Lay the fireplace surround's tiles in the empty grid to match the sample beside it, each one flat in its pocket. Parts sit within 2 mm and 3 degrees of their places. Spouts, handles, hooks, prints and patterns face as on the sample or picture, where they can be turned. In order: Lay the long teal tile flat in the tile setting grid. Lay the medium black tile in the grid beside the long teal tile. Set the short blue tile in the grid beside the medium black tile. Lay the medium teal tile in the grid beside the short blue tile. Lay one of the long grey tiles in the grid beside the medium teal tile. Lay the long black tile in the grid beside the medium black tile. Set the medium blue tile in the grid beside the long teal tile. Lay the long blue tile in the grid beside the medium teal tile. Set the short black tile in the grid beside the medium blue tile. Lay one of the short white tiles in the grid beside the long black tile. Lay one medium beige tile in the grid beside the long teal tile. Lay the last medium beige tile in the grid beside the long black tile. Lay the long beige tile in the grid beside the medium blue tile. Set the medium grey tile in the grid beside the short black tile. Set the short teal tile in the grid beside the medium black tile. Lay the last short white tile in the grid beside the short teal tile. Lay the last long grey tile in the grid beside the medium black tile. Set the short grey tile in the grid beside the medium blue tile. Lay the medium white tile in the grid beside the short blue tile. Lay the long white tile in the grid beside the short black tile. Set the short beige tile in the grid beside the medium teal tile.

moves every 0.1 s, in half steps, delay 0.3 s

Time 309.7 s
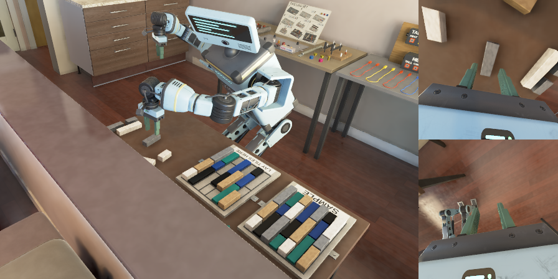C535 R439671705500600500453500588041e473652763 L448698544500600499420501560047e523652525

L498526496
L500516498
hold
hold
L500500500500500500474
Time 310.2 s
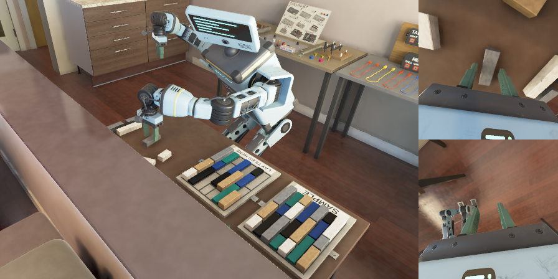C535 R439671705500600500453500588041e473652764 L447705542500600500420501560047e522655525

hold
L500500500
hold
hold
L500500500500500500492
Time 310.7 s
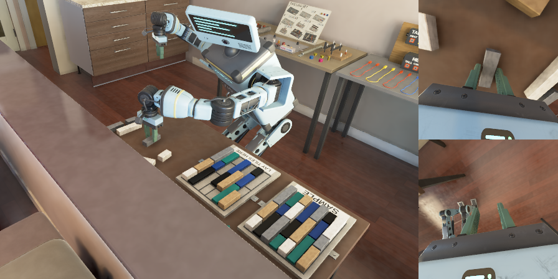C535 R439671705500600500453500588041e473652764 L447707542500600500420501560028e522656525

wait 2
L500482500
L502460500
L514436495
L533426486
L560438472500502500500
L583462462500504500500e574482445
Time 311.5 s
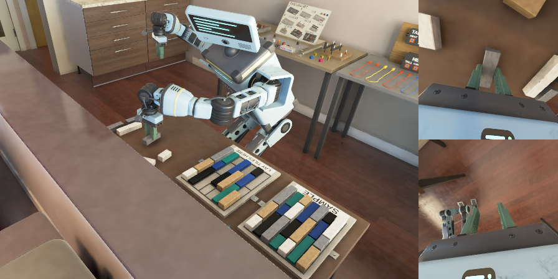C535 R439671705500600500453500588041e473652764 L447703542500600499420501560027e522654525

L595482455500504500500
L599494455502504498500
L599500455502504498500
L597500455500506498500
L597500455500506498500
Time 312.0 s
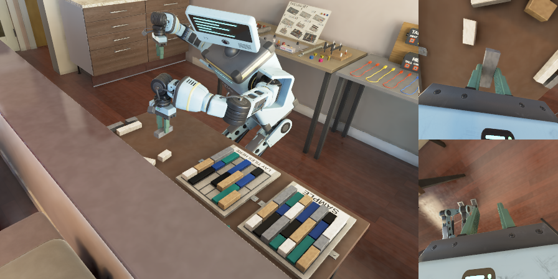C535 R439671705500600500453500588041e473652764 L464689534499600499421500562027e538649513

L599500455500504498500e602504473
L599500455500504500500e601500481
L597500457500506500500
L599500457
L597500455500504498500
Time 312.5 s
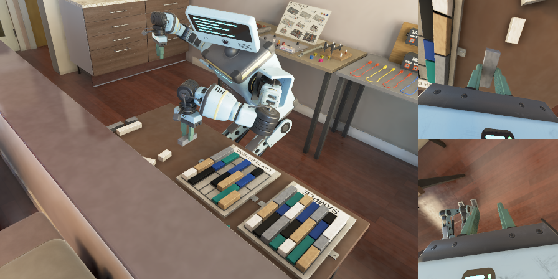C535 R439671705500600500453500588041e473652764 L491689522500600499424501565027e564651503

L597500455500506498500
L597500455500506498500
L597500455500504500500
L597500455500504500500
L595502457500504500500
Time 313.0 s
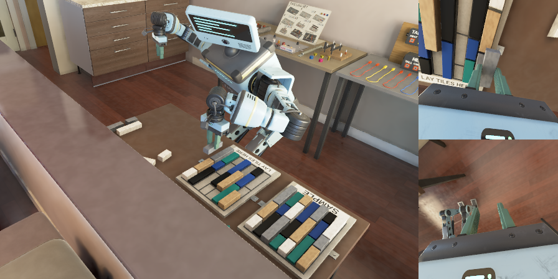C535 R439671705500600500453500588041e473652764 L518690509501600499427501569027e592654502

L591504459500504498500
L576512464
L554518474
L529520486500500500500
L510520495
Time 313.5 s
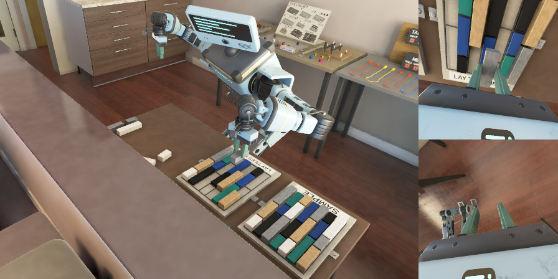C535 R439671705500600500453500588041e473652764 L544690498500600500430501572027e617657510

L500516500
L498510500
hold
L500500500
hold
